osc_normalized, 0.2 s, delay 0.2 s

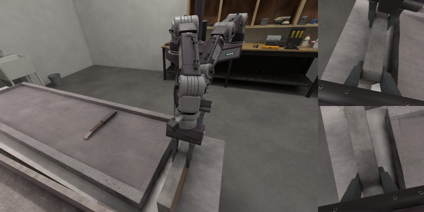R 566 -453 103, 17 -17 -97, -70 -71 0, 38. L 465 -351 105, 43 -43 -79, -71 -71 0, 38. Camera 834 -606 540, -79 26 -56, 35 93 -7

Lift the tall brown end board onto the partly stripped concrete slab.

[0.021, 0.028, 0.000, 0.000, 0.000, 0.004, 0.98, 0.023, 0.023, 0.000, 0.000, 0.000, 0.004, 0.99]
